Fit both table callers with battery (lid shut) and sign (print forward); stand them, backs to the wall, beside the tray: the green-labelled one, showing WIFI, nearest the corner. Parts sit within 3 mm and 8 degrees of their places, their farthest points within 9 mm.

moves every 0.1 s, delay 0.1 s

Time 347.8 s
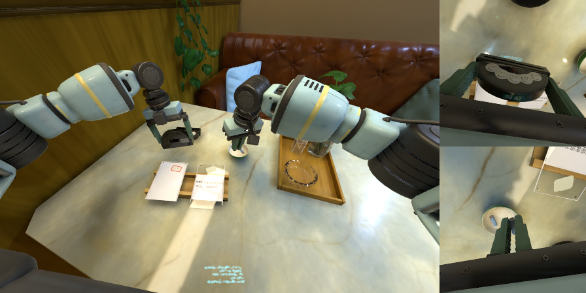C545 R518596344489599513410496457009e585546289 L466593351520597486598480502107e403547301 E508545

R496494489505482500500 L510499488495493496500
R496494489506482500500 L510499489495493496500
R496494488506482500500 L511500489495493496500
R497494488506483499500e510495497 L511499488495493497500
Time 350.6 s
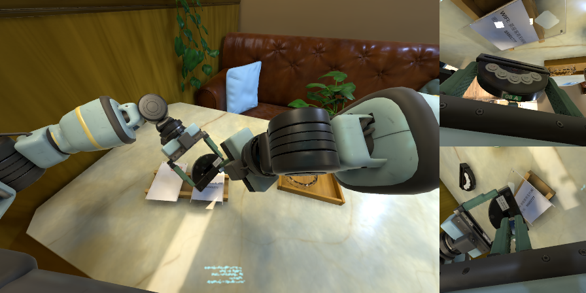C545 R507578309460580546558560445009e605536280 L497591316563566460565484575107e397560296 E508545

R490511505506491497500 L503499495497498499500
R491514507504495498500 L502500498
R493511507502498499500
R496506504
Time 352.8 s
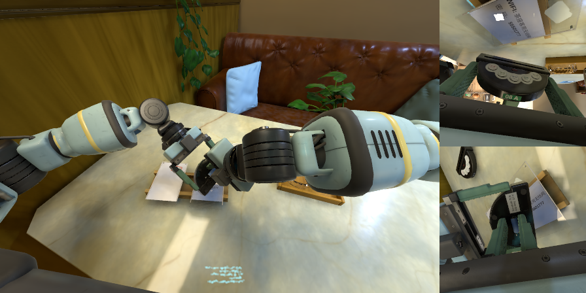C545 R499586314459579546567560457014e599540284 L499591314565564459563486577107e397560296 E508545

hold
hold
R501499499
R502496497
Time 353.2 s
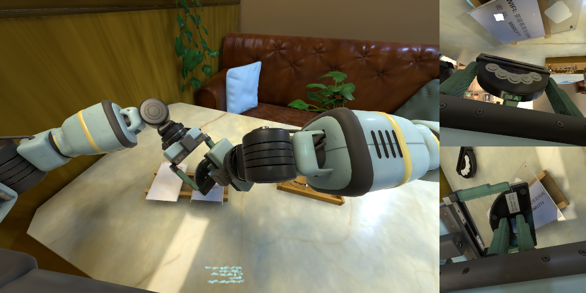C545 R499586314459579546567560457014e599540284 L499591314565564459563486577107e397560296 E508545

R504496495498500497500
R506500492494501492500
R505504491491502489500
R503504494491502489500
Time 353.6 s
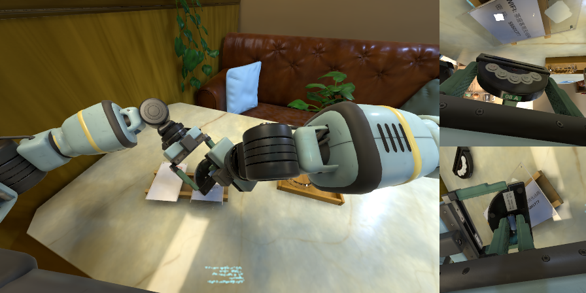C545 R501586312466584542571553454014e596536285 L499591314565564459563486577107e397560296 E508545

R500505498494502493500
R498506502498501497500
R496508504499500499500
R496508505
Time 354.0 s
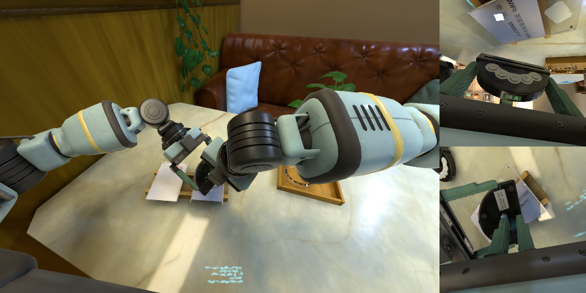C545 R501588311474589537574543449014e592535287 L499591314565564459563486577107e397560296 E508545

R496507504
R498504502
R500501500
R503497497
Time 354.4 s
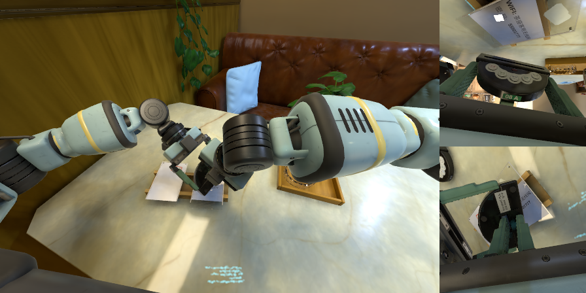C545 R500590312474590536575542449014e591536287 L498591314565564459563486577107e397560296 E508545

R507496494500500500486
R511499491
R512505492
R509511495
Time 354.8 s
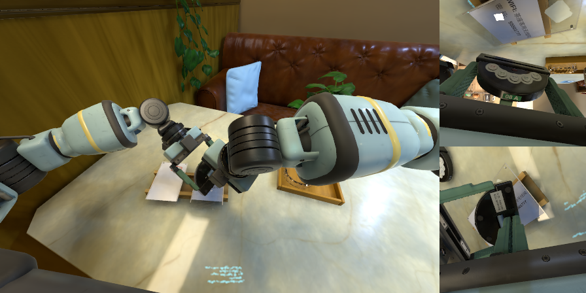C545 R503589310474590536575542449000e595536285 L499591314565564459563486577107e397560296 E508545

R504512499
R500509501
R498504502
hold
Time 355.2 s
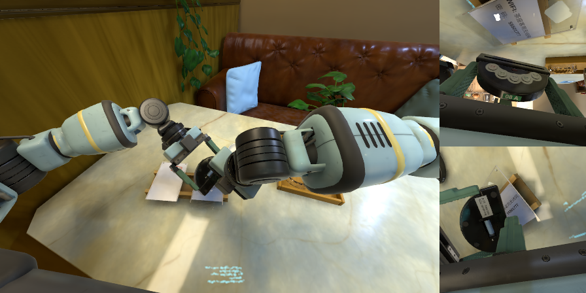C545 R505593309474590536575542449000e596538285 L499591314565564459563486577107e397560296 E508545

hold
hold
R498498502
R495496503
R492493505
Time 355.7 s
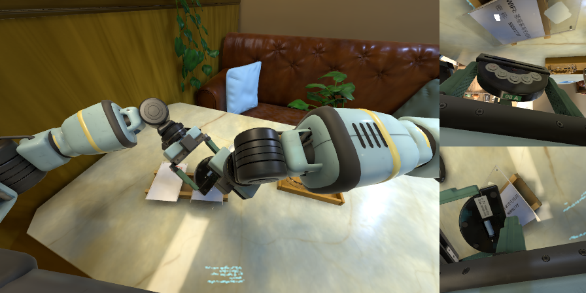C545 R504593310474590536575542449000e595538286 L498591314565564459563486577107e397560296 E508545

R490491506
R490491506
R491492505
R492492505
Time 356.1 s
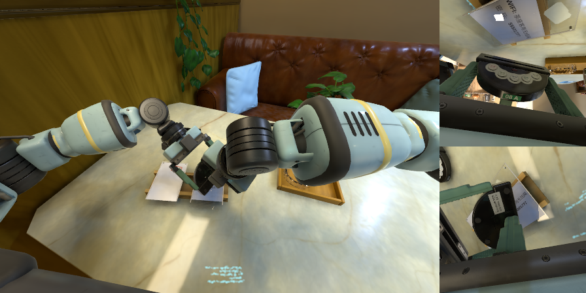C545 R501590312475590536575541448000e591536287 L498591314565564459562486577107e397560296 E508545

R493494504
R494495504
R494495503
Re499495500
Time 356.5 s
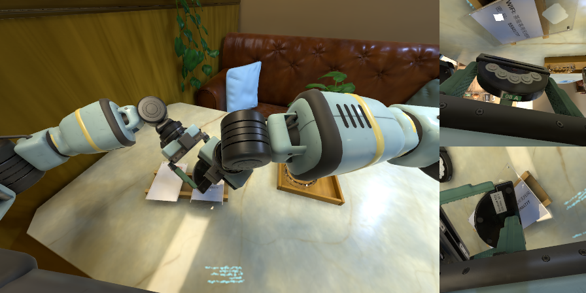C545 R500589312476591535575540448000e590535287 L497590315565564459562486577107e396560296 E508545

hold
hold
hold
R497497501
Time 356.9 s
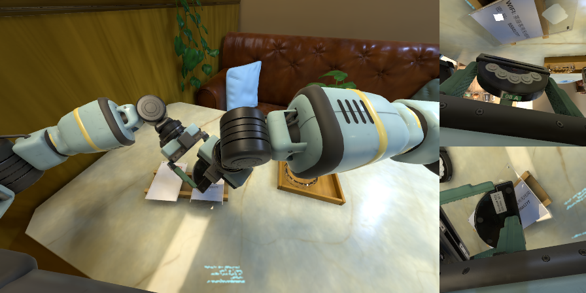C545 R500588312476591535575540447000e590533287 L497589315565564459562486577107e396560296 E508545

R500497499
R505493494
R508487490
R509483490 L501503498500500501500
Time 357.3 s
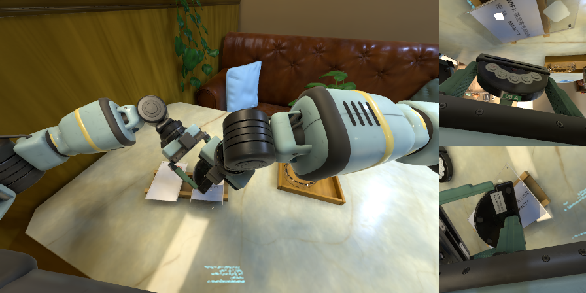C545 R501586310475590536575542448000e593532286 L498590314565564458563486577107e397560296 E508545

R508486492 L500500500
R504492495
hold
hold
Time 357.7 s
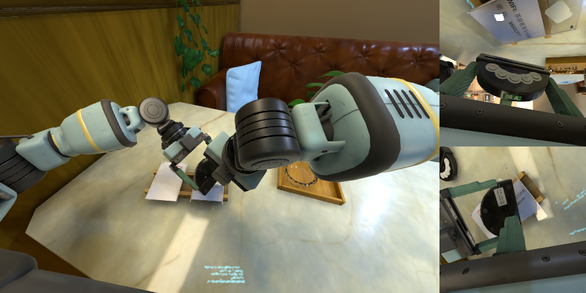C545 R504582308474590536575542449000e595530284 L499590314564564459563487577107e397560296 E508545

hold
B499500503
B498501512
B497502524
B495503537
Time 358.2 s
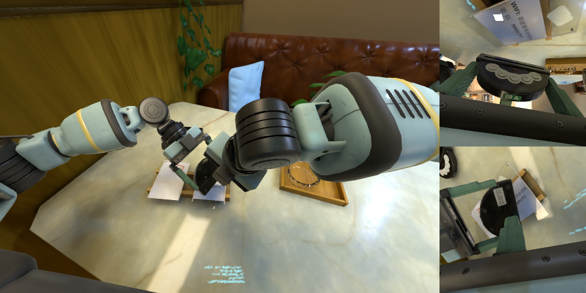C545 R504582308474590536575542449000e595531285 L498590314564564459563487577107e397560296 E508545

B493503549
B491504559
B490504567
B489505572
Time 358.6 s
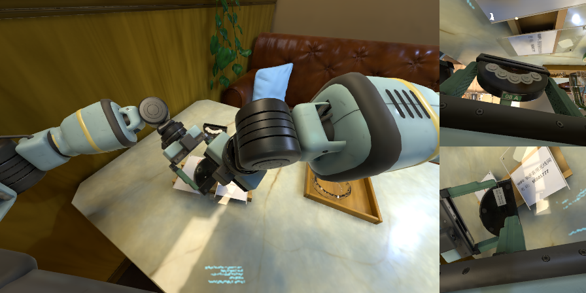C545 R504582308474590536575542449000e595531284 L499590314565564459563487577107e397560296 E508545

B489505576
B489505577
B489505576
B489505572
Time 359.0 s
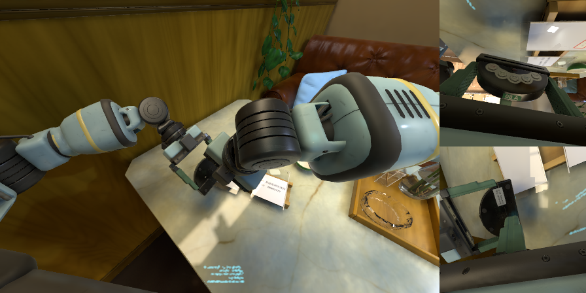C545 R504582308474590536575542449000e595531284 L499590314565564459563486577107e397560296 E508545

B490504566
B491503557
B493503548
B495503537
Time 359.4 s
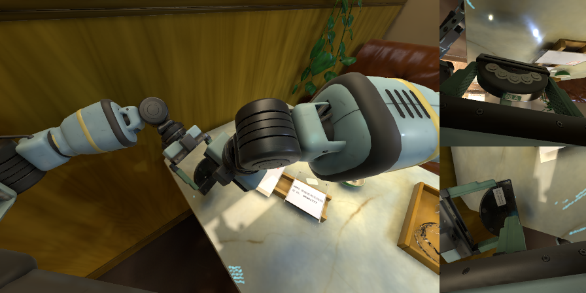C545 R504582308474590536575542449000e595531285 L499590314565564459563486577107e397560296 E508545

B497502524
B498501511
hold
hold
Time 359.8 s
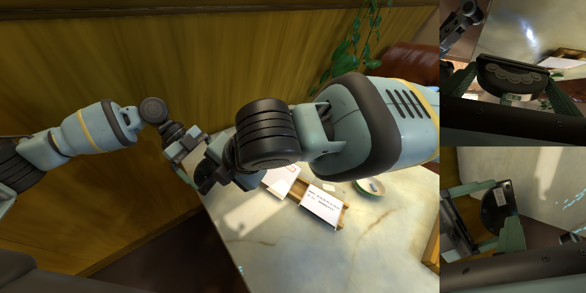C545 R504582308474590536575542449000e595531285 L499590314565564459563487577107e397560296 E508545

hold
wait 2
E499500
E486503
E460508
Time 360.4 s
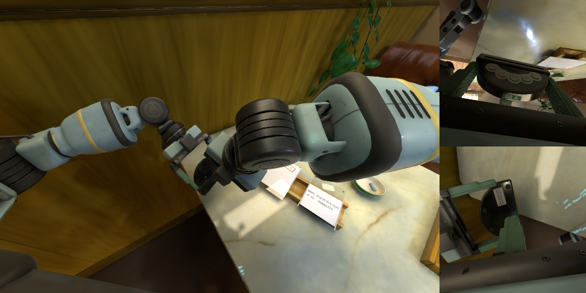C545 R504582308474590536575542449000e595531285 L498590314565564459562487577107e397560296 E508545

E426516
E394522
E373527
E367528
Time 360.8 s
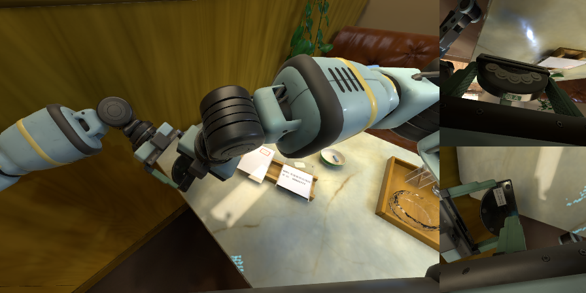C549 R480581304464590526587542475000e574529311 L473589308574564481535487593107e383559260 E490549

E377526
E403521
E439513
hold
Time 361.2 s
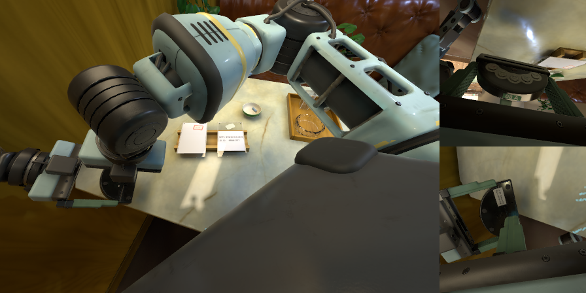C555 R449579285456590505588542520000e528528337 L441587286574564519486487598107e385557199 E461555

hold
hold
hold
hold
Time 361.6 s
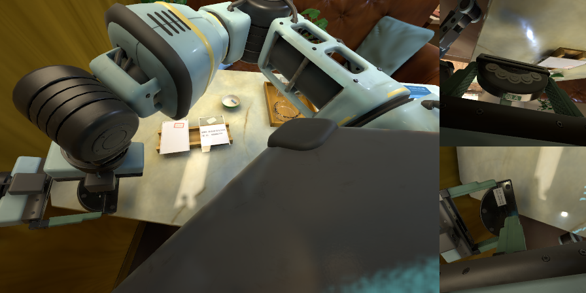C555 R446579282456590503587542526000e521528338 L438587282573564524480487597107e388557192 E457556

hold
R505500505499500499540 L503501498501501502500
R512501513497500498540 L506502495502502505500
R522502524495500495540 L511503490503505510500
R531503533493499493540 L515504486505507513500
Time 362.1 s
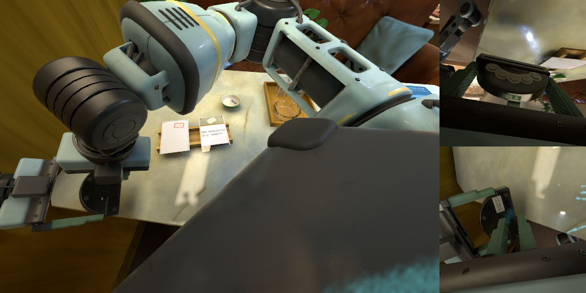C555 R451579287459591499588540524032e529529342 L441588279568569523484482597107e388556191 E457556

R536503539491499492540 L518505484505508515500
R538504541491500492540e554508515 L519506484505509516500
R538504541491500492540 L519506484504509516500
R536503540492500492535 L519505485504510516500
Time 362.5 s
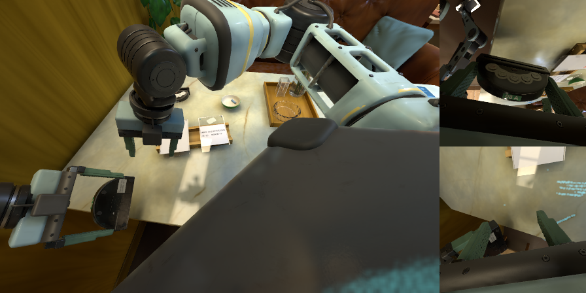C555 R467581305470594487592533520090e551534349 L448591272554582522502473596107e387553190 E457556

R532505538493499492500 L519504490503510516500
R527505535493499492500 L518500498502510516500
R521506532494500493500 L519497506502511516500
R517507530495500494500e516504500 L519495512502511515500
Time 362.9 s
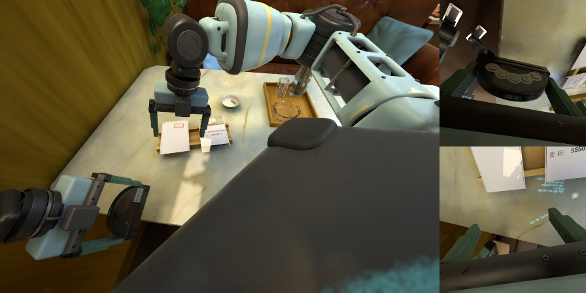C555 R479583320480595476595524518110e565538350 L456592271536592518524472593107e388548201 E457556

R515508528496500495500e511502500 L519494514501511515500e513479544
R514507528496500495500e509503500 L519493514500512515500
R514506528495500495500e506503499 L519492514499512516500
R515507528495500494500e505504500 L519493514499511515500
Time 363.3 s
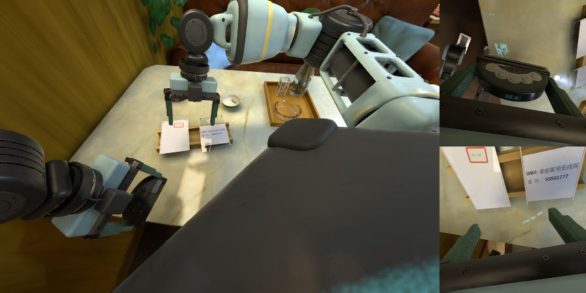C556 R485586332488594469597518516110e569539350 L465589277517598514545480587107e396538220 E457556

R515507528496500494500e502503500 L519492516499512515500
R515509527496500494500e501505500 L519494514497512514500
R513505529496500495500e498501500 L519490515497512514500
R515509527495499494500e498503500 L519494513497512514500
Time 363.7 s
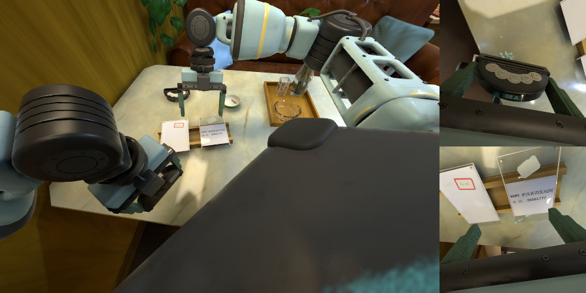C555 R491589344495593463598511516110e570540349 L473585283497600509563495578107e409529237 E457556

R513510523495499493500 L516494512497510512500
R510510517494500493500 L512494509497508509500
R506511509495500493500 L506497505498505505500
R503509503496500494500 L502498502500502502500
